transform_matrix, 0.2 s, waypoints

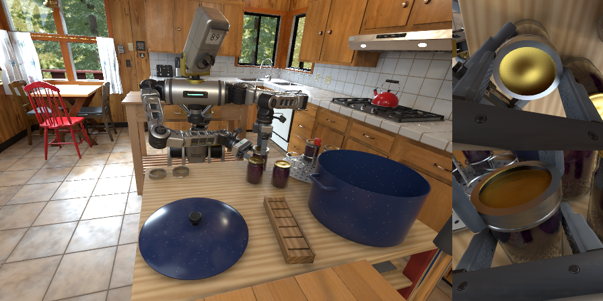R 328 292 58, 56 79 -26, 81 -58 0, 67. L 328 291 104, 0 0 -100, 100 -2 0, 70. Base. Camera 1197 34 482, -91 11 -41, 10 99 5
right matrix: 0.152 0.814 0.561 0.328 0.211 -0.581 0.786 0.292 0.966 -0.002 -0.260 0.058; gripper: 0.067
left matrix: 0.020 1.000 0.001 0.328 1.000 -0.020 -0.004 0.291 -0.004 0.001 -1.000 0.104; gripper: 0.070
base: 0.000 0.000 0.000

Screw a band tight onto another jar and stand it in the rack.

right matrix: 0.153 0.815 0.559 0.328 0.210 -0.580 0.787 0.292 0.966 -0.003 -0.260 0.057; gripper: 0.054
left matrix: 0.483 0.875 -0.001 0.328 0.875 -0.483 -0.003 0.292 -0.003 0.001 -1.000 0.102; gripper: 0.058
